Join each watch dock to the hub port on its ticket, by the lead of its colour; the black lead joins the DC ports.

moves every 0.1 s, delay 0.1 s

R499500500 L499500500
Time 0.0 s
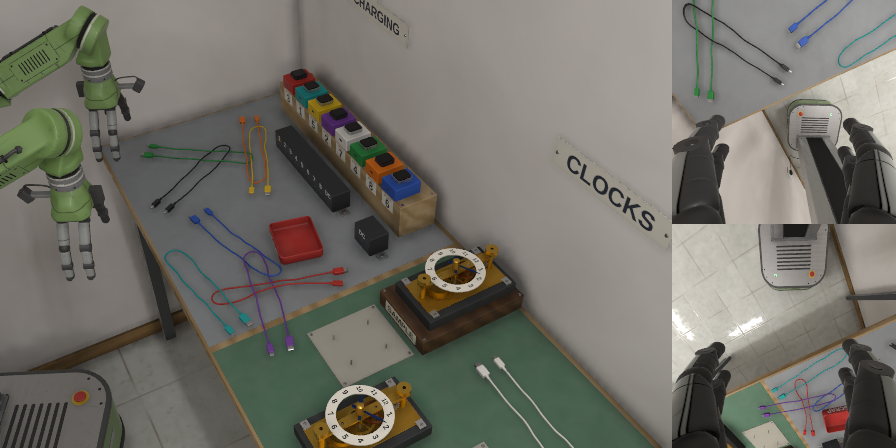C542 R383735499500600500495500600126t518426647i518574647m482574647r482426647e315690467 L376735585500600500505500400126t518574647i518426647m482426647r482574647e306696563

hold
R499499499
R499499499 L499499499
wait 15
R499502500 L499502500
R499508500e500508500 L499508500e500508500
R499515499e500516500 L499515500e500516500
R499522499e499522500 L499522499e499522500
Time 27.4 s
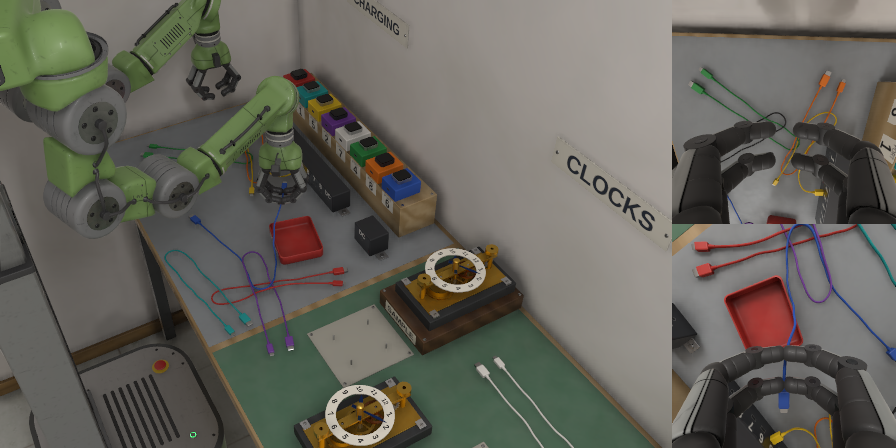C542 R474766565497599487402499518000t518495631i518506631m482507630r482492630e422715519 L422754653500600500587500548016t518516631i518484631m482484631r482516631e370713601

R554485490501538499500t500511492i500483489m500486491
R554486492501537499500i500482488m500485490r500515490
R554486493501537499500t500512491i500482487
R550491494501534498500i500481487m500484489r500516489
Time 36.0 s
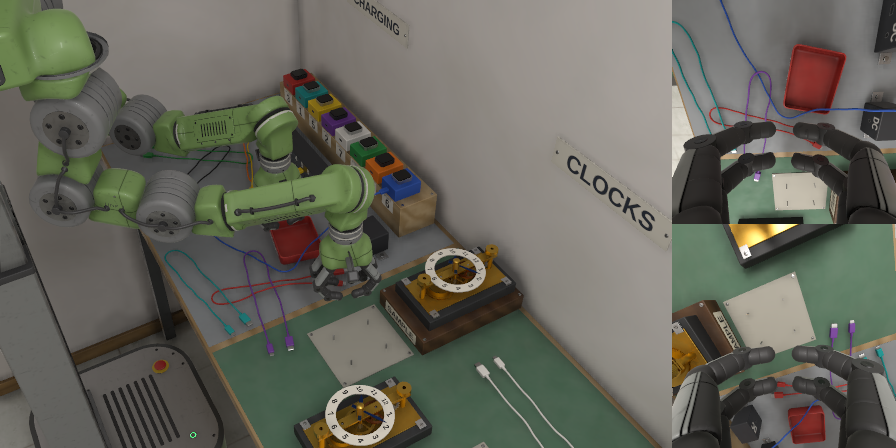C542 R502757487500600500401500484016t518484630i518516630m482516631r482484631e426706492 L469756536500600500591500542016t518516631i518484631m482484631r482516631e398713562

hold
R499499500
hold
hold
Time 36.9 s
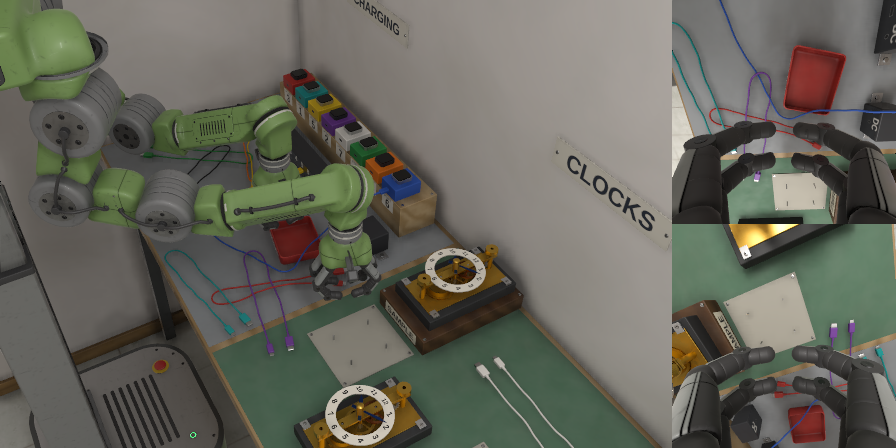C542 R502756487500600500401500484016t518484630i518516630m482516631r482484631e426706492 L469756536500600500591500542016t518516631i518484631m482484631r482516631e398712562

hold
B496495500
B488485500
L498499498 B478473501
B470463501
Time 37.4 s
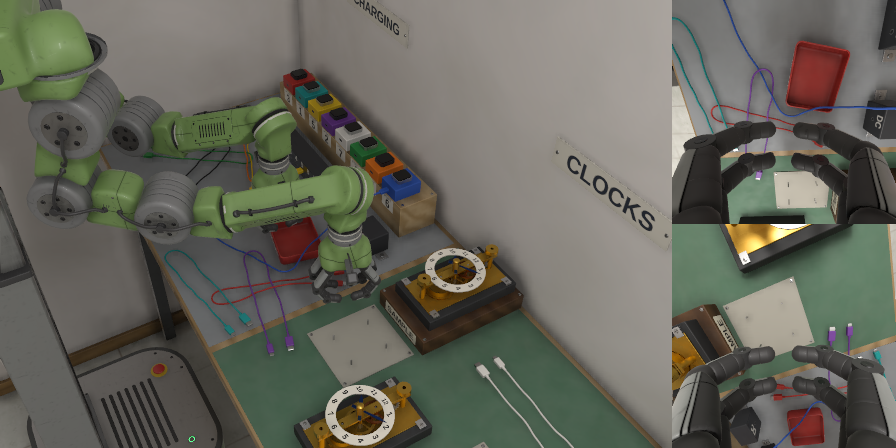C542 R501756482500600499401500484016t518484630i518516630m482516631r482484631e424706484 L467756531500600499591500542016t518516631i518484631m482484631r482516631e396712555

R498500493 L498498493501501500500 B465457500
L499499495 B463453500
B463454501
B466458501
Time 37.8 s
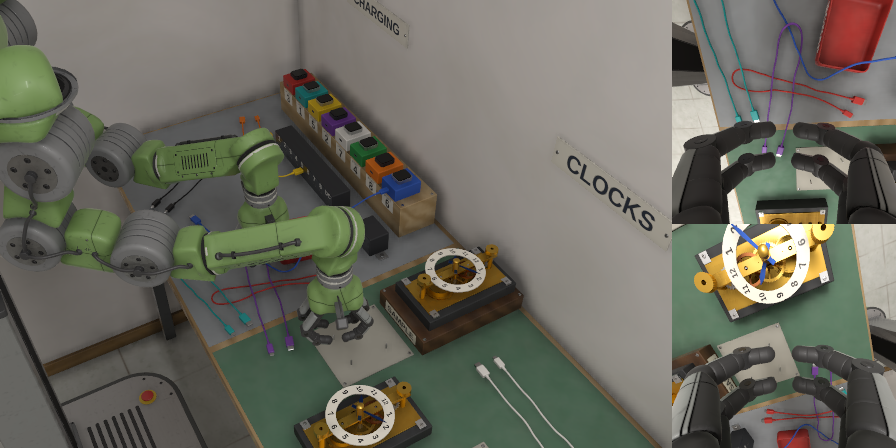C542 R496756454500600501401500484016t518484630i518516630m482516631r482484631e420706460 L463756503500600500591500542016t518516631i518484631m482484631r482516631e392712530

B472465500
B480474500
B488486500
hold
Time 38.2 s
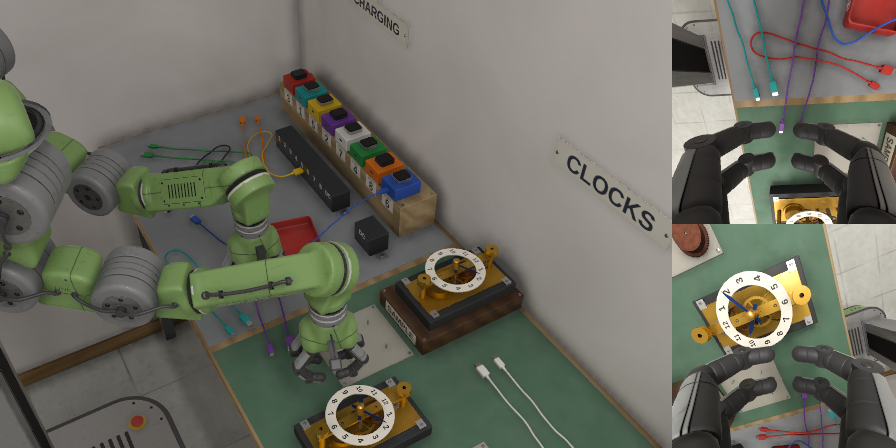C542 R494756440500600501401500483016t518484630i518516630m482516631r482484631e418706445 L460756489500600500591500542016t518516631i518484631m482484631r482516631e390712516

hold
hold
hold
hold
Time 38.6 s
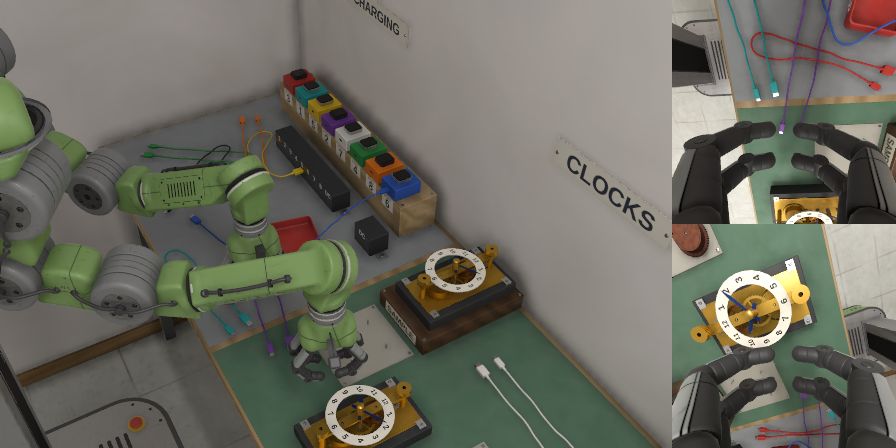C542 R494756442500600500401500483016t518484630i518516630m482516631r482484631e418706445 L461756491500600499591500542016t518516631i518484631m482484631r482516631e390712516

hold
hold
hold
hold
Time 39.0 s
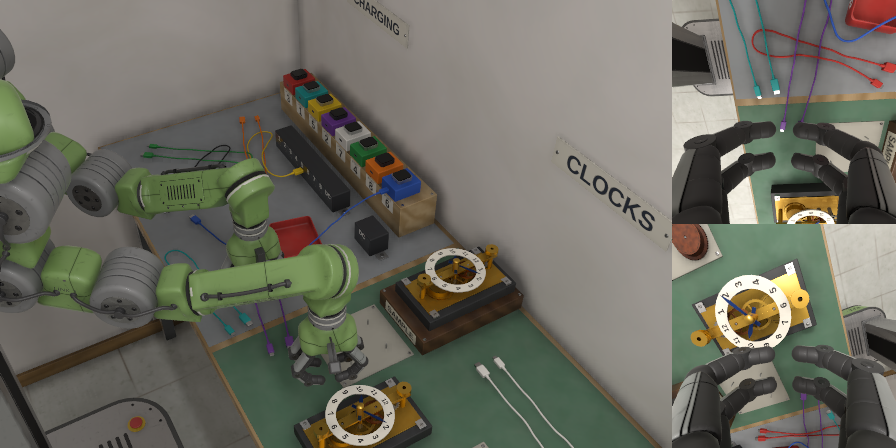C542 R494756440500600501401500483016t518484630i518516630m482516631r482484631e418706445 L460756489500600500591500542016t518516631i518484631m482484631r482516631e390712515

hold
L499507500501499500500
L499516498503499501500
L500526497505498502500
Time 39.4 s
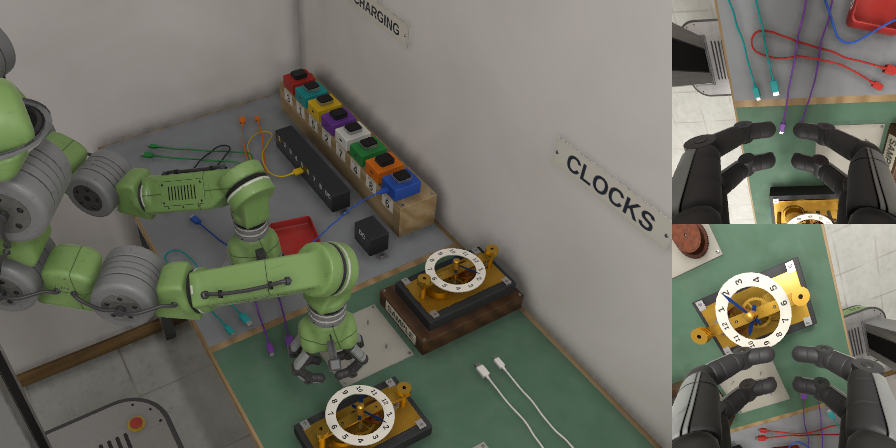C542 R494756441500600500401500483016t518484630i518516630m482516631r482484631e418706445 L460760490499600502590500543016t518516631i518484631m482484631r482516631e390713515

L501534497506497503500
L501537497506497503500
L500534498506497503500
L500526499504498502500
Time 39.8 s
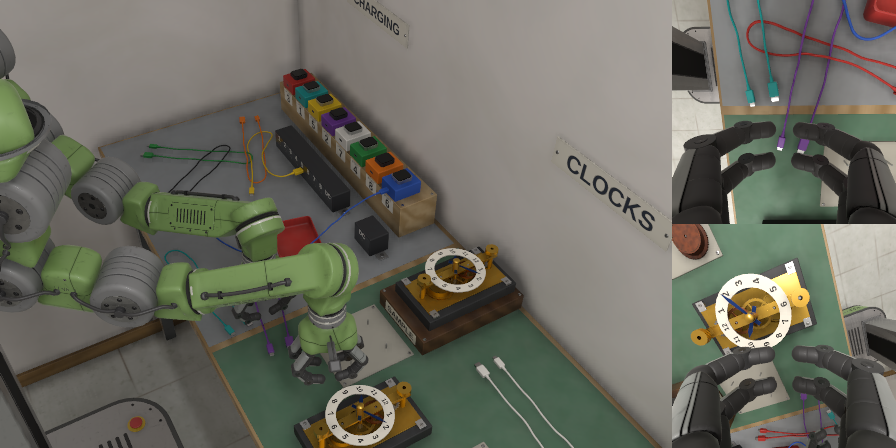C542 R494757441500600500401500483016t518484630i518516630m482516631r482484631e418706445 L461775489493599511588501547016t518516631i518484631m482484631r482516631e394714511

L499517499503499500500
L498508500
L498502500500499500500
hold
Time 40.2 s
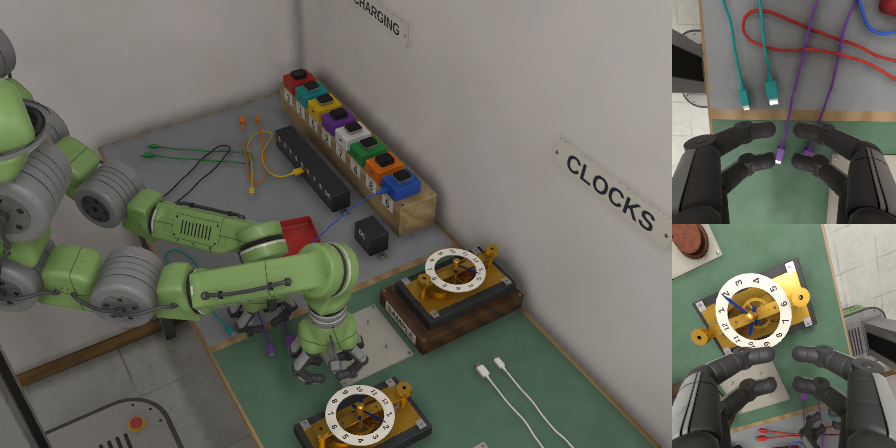C542 R494756441500600500401500483016t518484630i518516630m482516631r482484631e418706445 L461780488492599514588500548016t518516631i518484631m482484631r482516631e395714510

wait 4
L499499500
hold
hold
hold
L498503499500499500500
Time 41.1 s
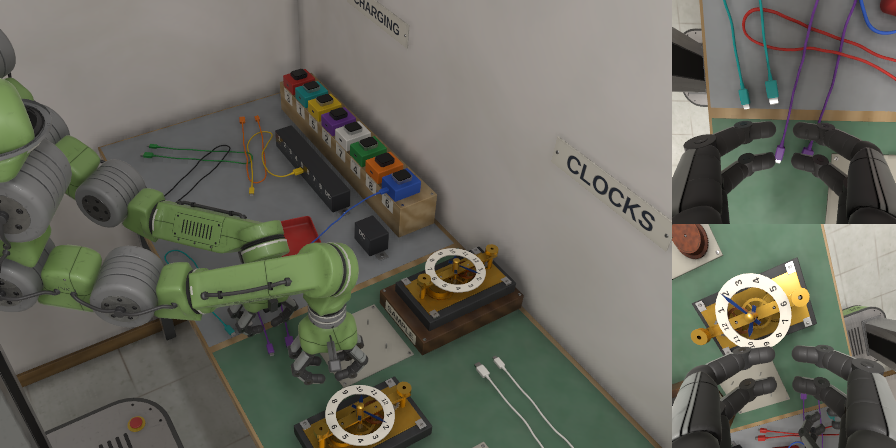C542 R494756441500600500401500483016t518484630i518516630m482516631r482484631e418706445 L461780488492599513588500548016t518516631i518484631m482484631r482516631e395714510

L498508499500498499500
L498514499500497499500
L498517499501496500500
L498517499501496500500
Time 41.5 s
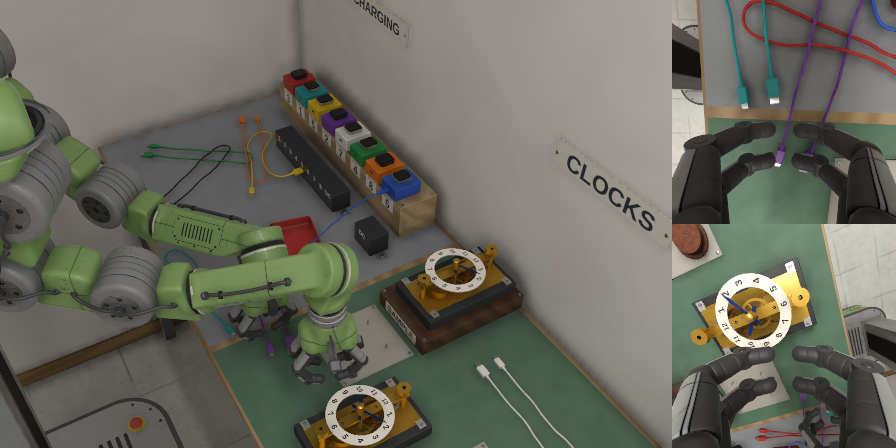C542 R494756441500600500401500483016t518484630i518516630m482516631r482484631e418706445 L461785488492599513586500551016t518516631i518484631m482484631r482516631e396715509

L499516499
L499511500499499499500
L498506501
L499502501
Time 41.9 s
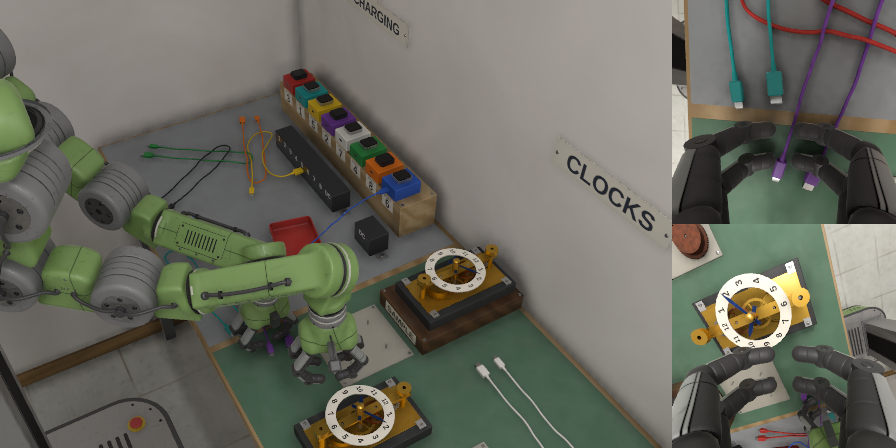C542 R494757441500600500401500483016t518484630i518516630m482516631r482484631e418706445 L461791487492599513584500554016t518516631i518484631m482484631r482516631e396715509

L499500500500500500500
L499500500
hold
hold
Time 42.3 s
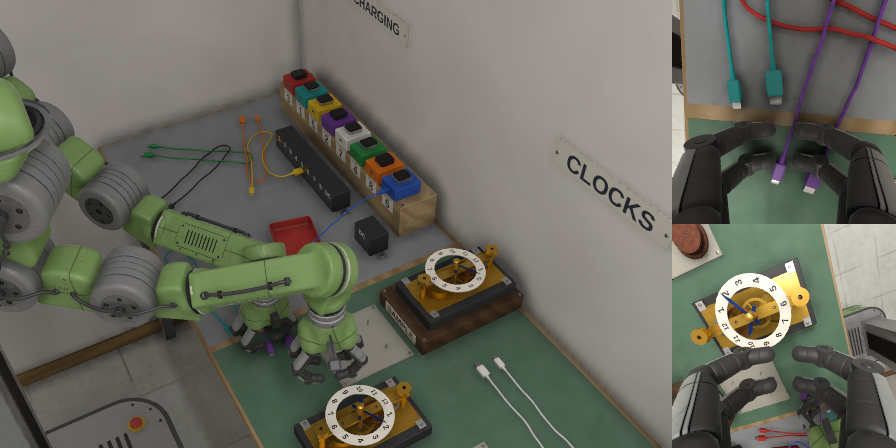C542 R494756441500600500401500483016t518484630i518516630m482516631r482484631e418706445 L461791487492599513584500554016t518516631i518484631m482484630r482516630e396715509

L498500501t500497500i500503500m500503500r500497500
L497500502t500495500i500505500m500505500r500495500
Li500505500
Lt500496500i500505500m500505500r500495500
Lt500497500i500505500m500505501r500495501
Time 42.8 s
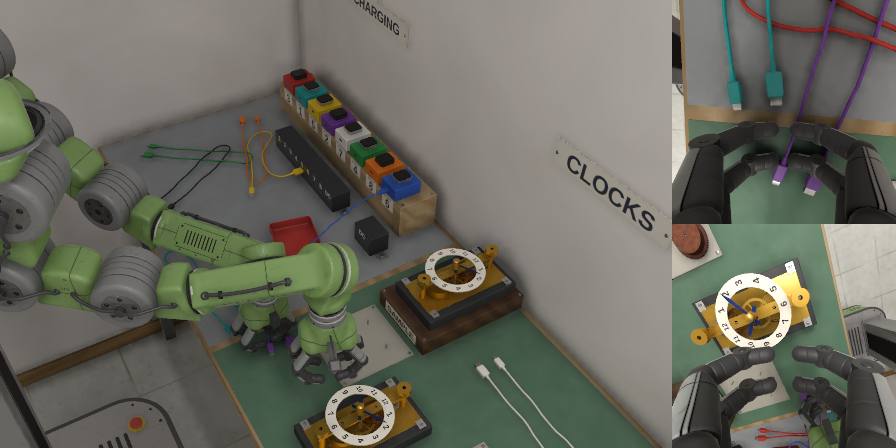C542 R494756441500600500401500483016t518484630i518516630m482516631r482484631e418706445 L461791488492599513584500554007t518511631i518488631m482488630r482512630e396716509

Lt500497500i500505500m500505500r500495500
Lt500496500i500505500m500505500r500495500
Lt500496500i500505500m500501500r500500499
Lt500496500i500505500r500501500
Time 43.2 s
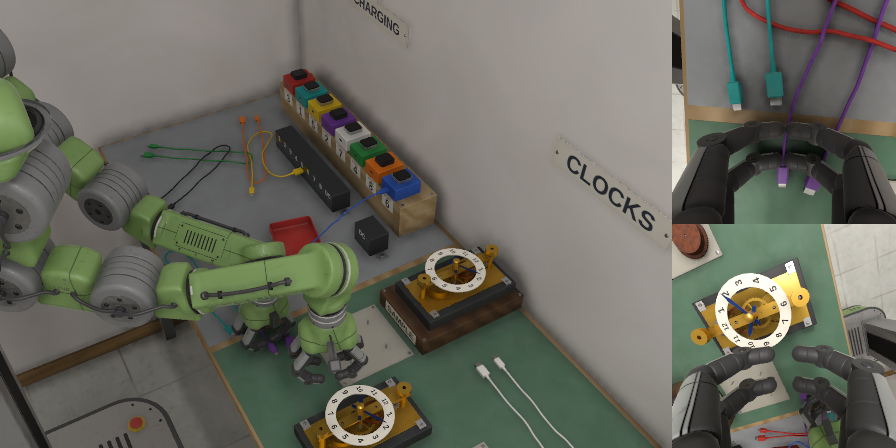C542 R494756441500600500401500483016t518484630i518516630m482516631r482484631e418706445 L461791488492599513584500554000t518508631i518493631m482491631r482508631e396716509

Lt500495499i500506499
Lt500495499
Lt500494499
Lt500495496i500509494m500506497r500494497
L499499500
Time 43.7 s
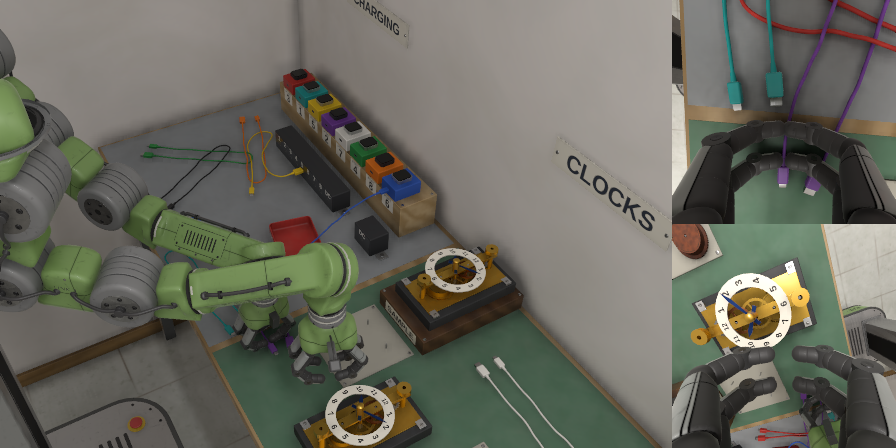C542 R494756441500600500401500483016t518484630i518516630m482516631r482484631e418706445 L461791488492599513584500554000t518505633i518494633m482492631r482509630e396716509

L499491501t500495495i500510494
L499481503500501500500m500506497
L497472510499505499500m500506497r500494497
L495466519497509498500t500494496i500510494m500507497r500493497
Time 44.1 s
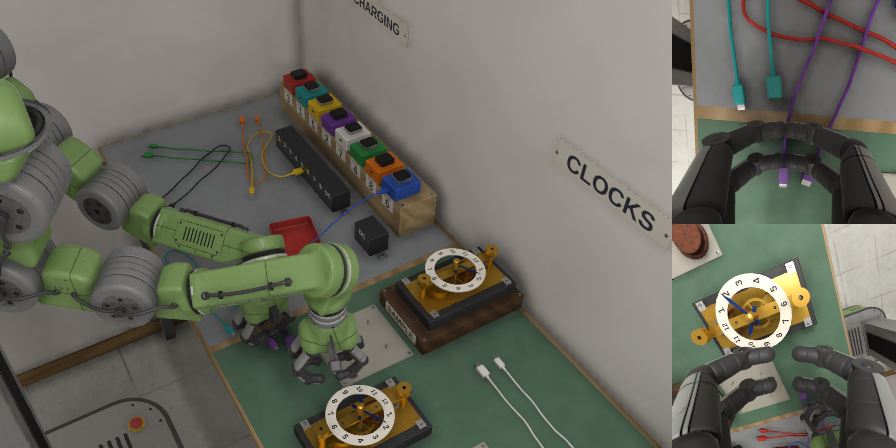C542 R494757441500600500401500483016t518484630i518516630m482516631r482484631e418706445 L461784489493599513586500551000t518506631i518495632m482493630r482508630e394716511

L492465531496514498500t500493496i500511493m500507496r500492496
L491466540495518498500i500512493m500508496
L491468544494521498500t500492495i500513492m500509495r500491495
L491470545494521499500i500514492m500510494r500490494
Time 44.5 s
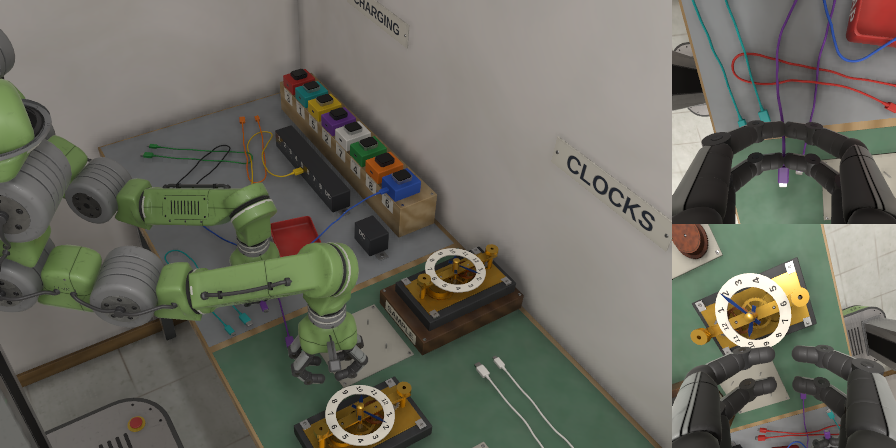C542 R494756441500600500401500483016t518484630i518516630m482516631r482484631e418706445 L458770504499600505596499529000t518506631i518495632m482493631r482508630e385719521

L490477547495520500500t500491494i500514491m500511493
L488485549497520500500i500515491r500489493
L487492552499519500500t500490493i500516489m500512492r500488492
L486497553500518501500m500513492r500487492
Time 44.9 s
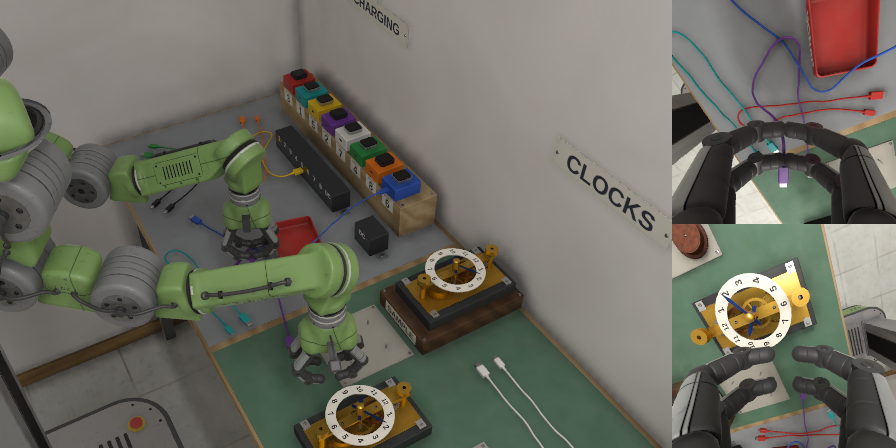C542 R494756441500600500401500483016t518484630i518516630m482516631r482484631e418706445 L454763525501600500600499500000t518506631i518495632m482493630r482508630e378718530

L486499553501518501500t500489492i500517488m500514491r500486491
L486500552501518500500i500518488
L486500551501518500500t500488492i500519487m500515490r500485490
L486500551501518500500t500488491i500519486m500516489r500484489
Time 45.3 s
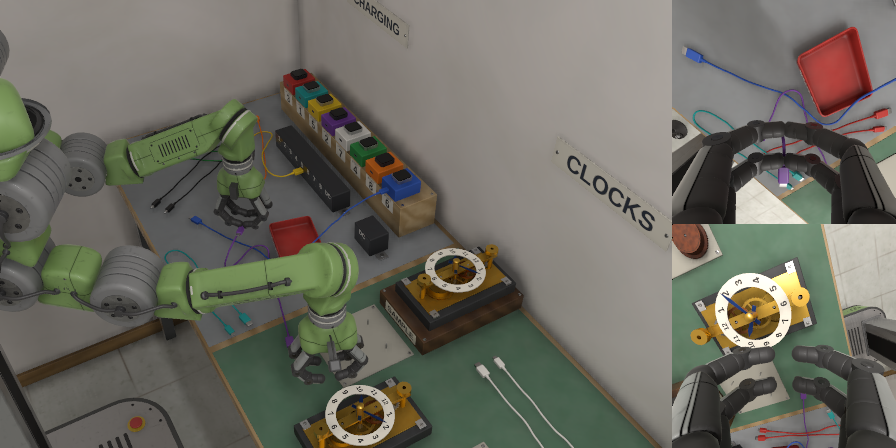C542 R494756441500600500401500483016t518484630i518516630m482516631r482484631e418706445 L448763548500600500596500473000t518505631i518495632m482493630r482508630e374717537

L486500551501517500500t500487491i500520486r500483489
L485500551501517500500t500487490i500521485m500517488r500483488
L483503549500517501500t500486490i500521484m500518488r500482488
L481507548501517501500i500522484m500519487r500481487
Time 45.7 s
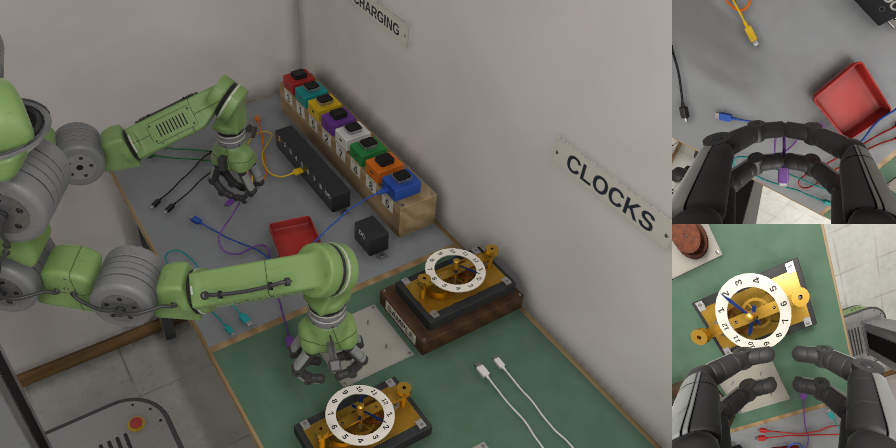C542 R494756441500600500401500483016t518484630i518516630m482516631r482484631e418706445 L442763570500600499586500450000t518505631i518495632m482493630r482508630e371716544

L479510547501516500500t500486489i500522483m500519486r500481486
L478512546501515500500i500523482m500520485r500480485
L478513546501515500500t500485489i500524482r500479485
L478514543501515499500t500485488i500524481m500521484r500479484
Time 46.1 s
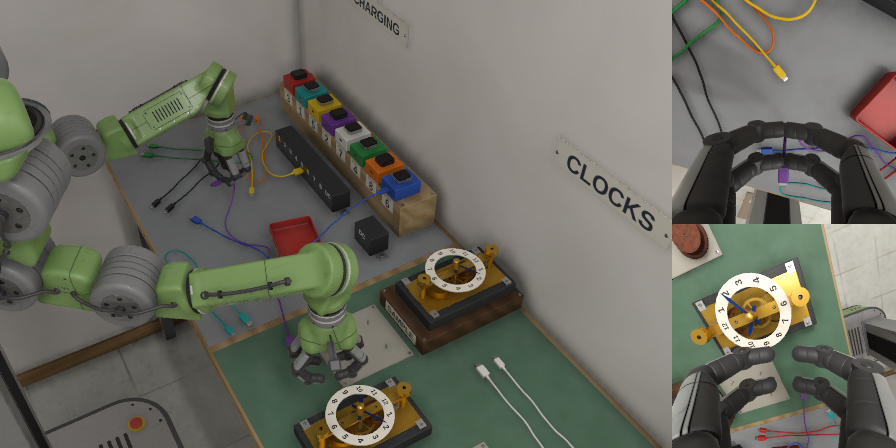C542 R494756441500600500401500483016t518484630i518516630m482516631r482484631e418706445 L434768590500600500572500431000t518505631i518495632m482493630r482508630e369716550

L477520532502515498500t500484488i500525480m500522484r500478484
L477527518504513497500m500522483r500478483
L482532501504509496500t500483487i500526479m500523482r500477482
L489533488504505495500i500527478r500476482
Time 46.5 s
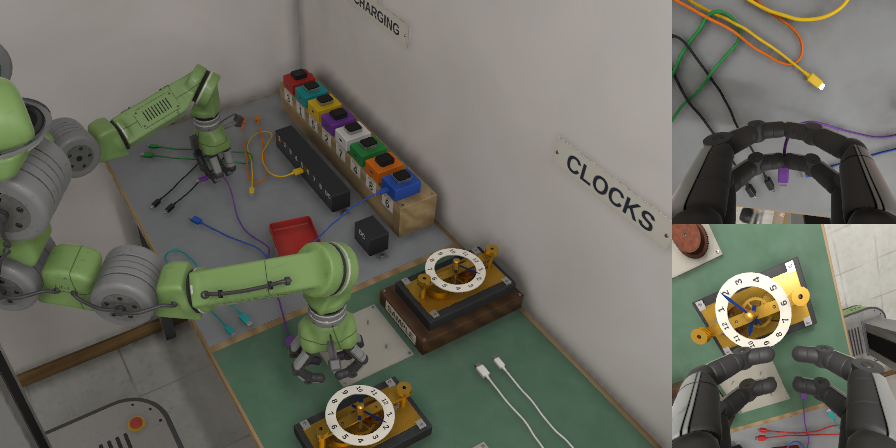C542 R494756441500600500401500483016t518484630i518516630m482516631r482484631e418706445 L425780599504600503558500419000t518505631i518495632m482493630r482508630e362721549

L495527488t500483486i500527477m500524481r500476481
L498520494501501499500t500482485i500528476m500525480r500475480
L500513499m500525479
L499509500t500481485i500529475m500526479r500474479
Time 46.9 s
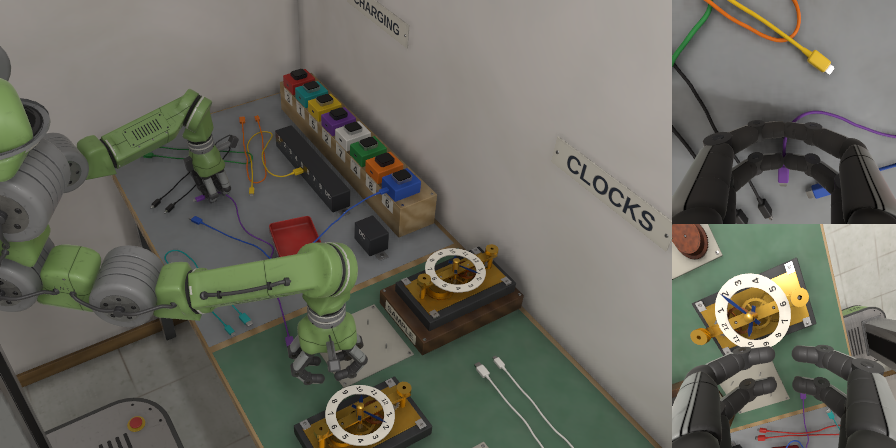C542 R494756441500600500401500483016t518484630i518516630m482516631r482484631e418706445 L424789596507600505556500417000t518505631i518495632m482493630r482508630e359725546

L499505500t500481484i500529474m500526478r500474478
L498503499i500530473m500527477r500473477
Lt500482485i500528475m500526479r500474479
L499500500t500485488i500524481m500521484r500479484
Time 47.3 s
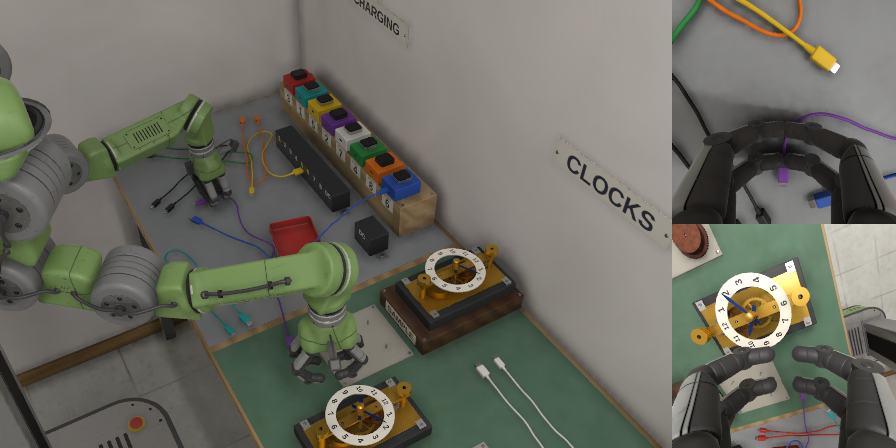C542 R494756441500600500401500483016t518484630i518516630m482516631r482484631e418706445 L424791596507600505556500417000t518505631i518496631m482493630r482508630e358725546

Lt500487491i500521485m500518488r500482488
hold
hold
hold
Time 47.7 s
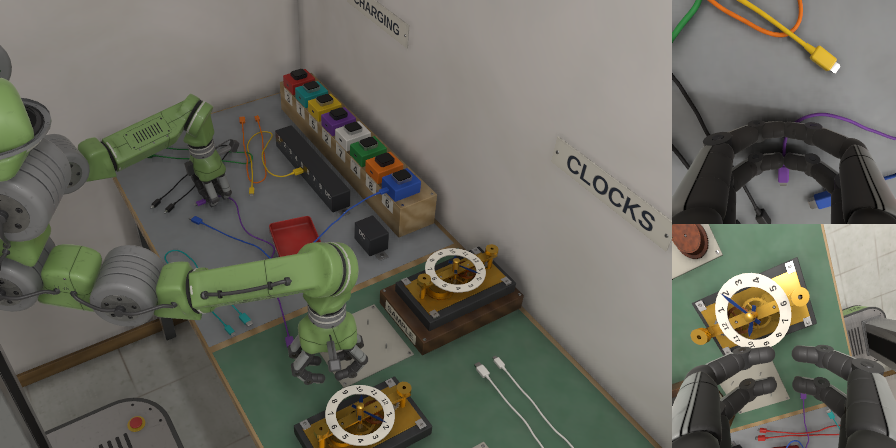C542 R494756441500600500401500483016t518484630i518516630m482516631r482484631e418706445 L424791596507600505556500417000t518505631i518495632m482493631r482508630e359725546

hold
hold
hold
hold
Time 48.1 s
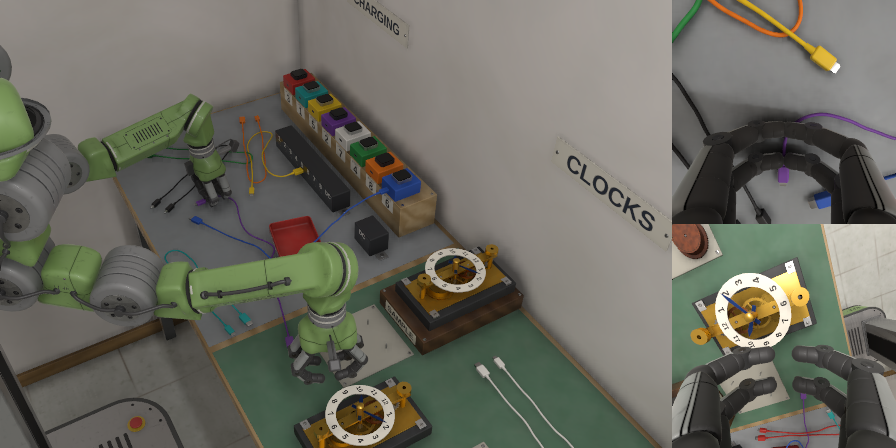C542 R494756441500600500401500483016t518484630i518516630m482516631r482484631e418706445 L424791596507600505556500417000t518505631i518495632m482493631r482508630e359725546

hold
hold
hold
hold
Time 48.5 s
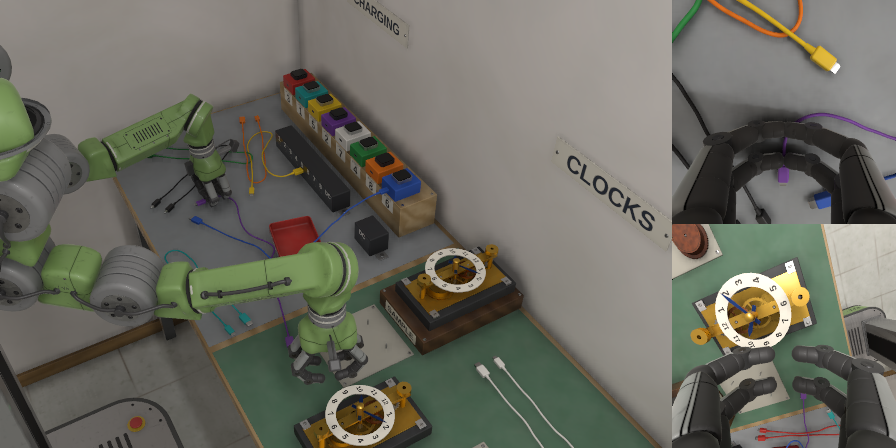C542 R494756441500600500401500483016t518484630i518516630m482516631r482484631e418706445 L424791596507600505556500417000t518505631i518495632m482493631r482508630e359725546

hold
hold
hold
hold
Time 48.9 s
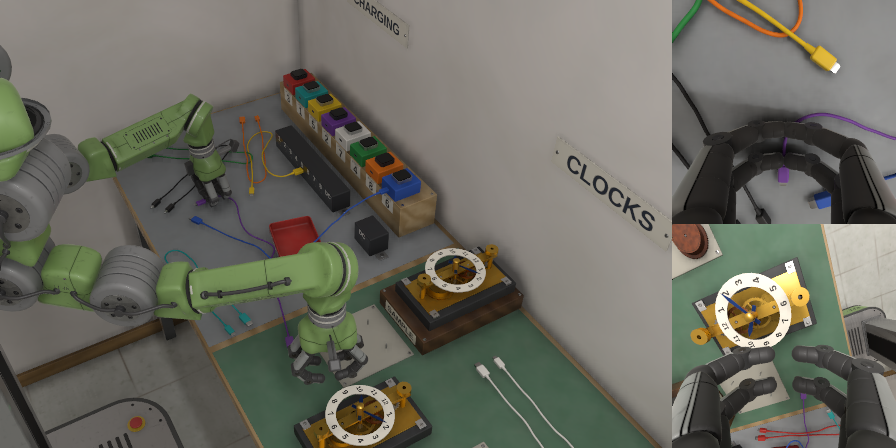C542 R494756441500600500401500483016t518484630i518516630m482516631r482484631e418706445 L424791596507600505556500417000t518505631i518495632m482493631r482508630e359725546

hold
hold
hold
hold
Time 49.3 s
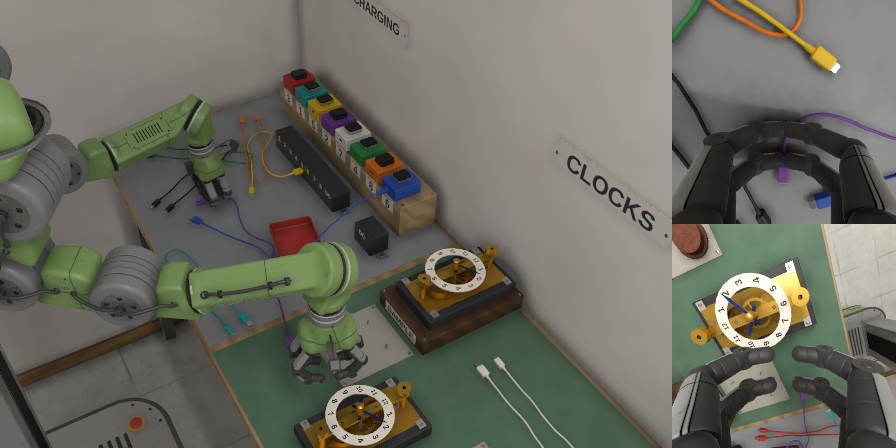C542 R494756441500600500401500483016t518484630i518516630m482516631r482484631e418706445 L424791596507600505556500417000t518505631i518495632m482493631r482508630e359725546

hold
hold
hold
hold
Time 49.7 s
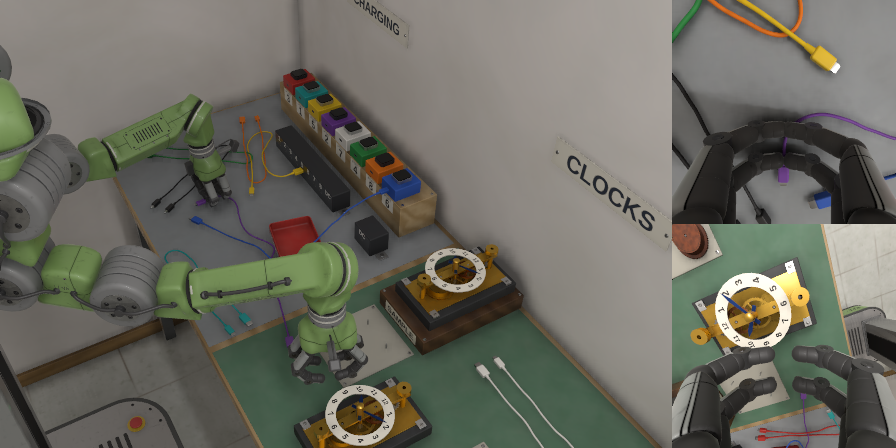C542 R494756441500600500401500483016t518484630i518516630m482516631r482484631e418706445 L424791596507600505556500417000t518505631i518495632m482493631r482508630e359725546

hold
hold
hold
hold
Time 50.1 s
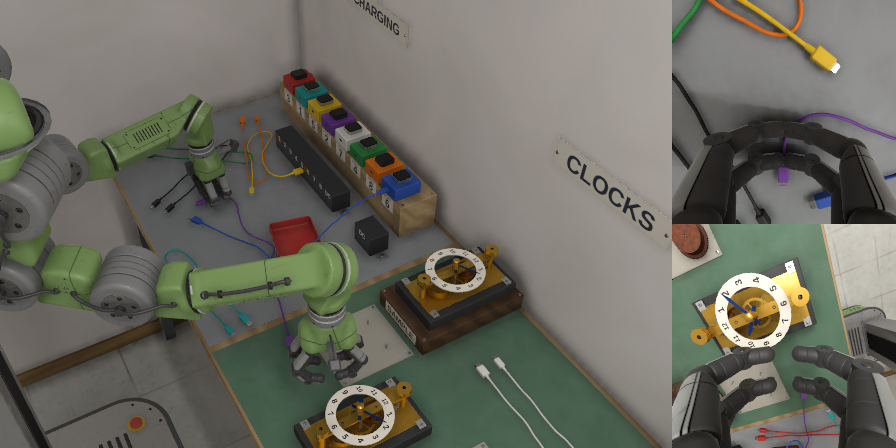C542 R494756441500600500401500483016t518484630i518516630m482516631r482484631e418706445 L424791596507600505556500417000t518505631i518495632m482493631r482508630e359725546

hold
hold
hold
hold
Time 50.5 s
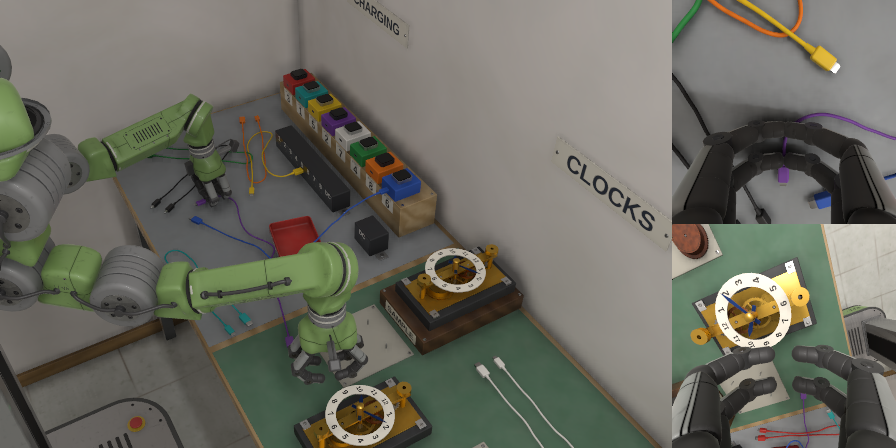C542 R494756441500600500401500483016t518484630i518516630m482516631r482484631e418706445 L424791596507600505556500417000t518505631i518495632m482493631r482508630e359725546

hold
hold
hold
hold
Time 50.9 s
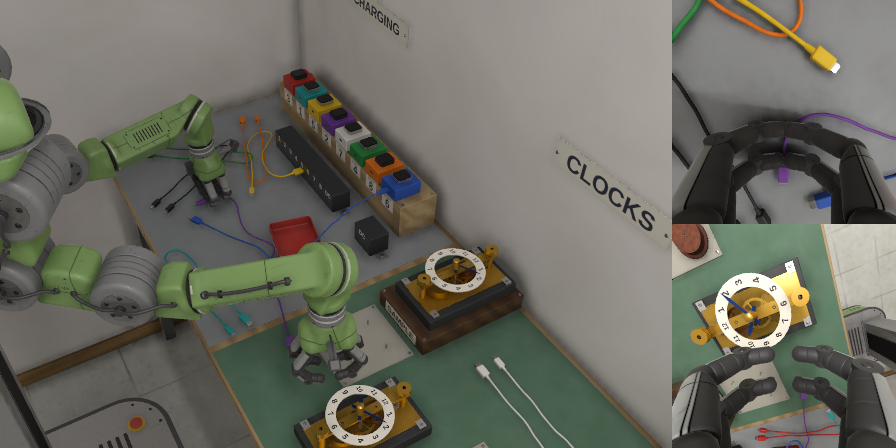C542 R494756441500600500401500483016t518484630i518516630m482516631r482484631e418706445 L424791596507600505556500417000t518505631i518495632m482493631r482508630e359725546

hold
hold
hold
hold
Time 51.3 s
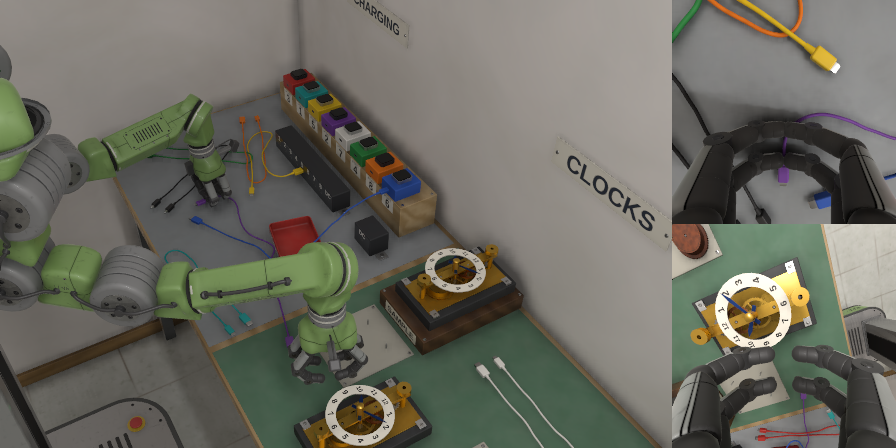C542 R494756441500600500401500483016t518484630i518516630m482516631r482484631e418706445 L424791596507600505556500417000t518505631i518495632m482493631r482508630e359725546

hold
hold
hold
hold
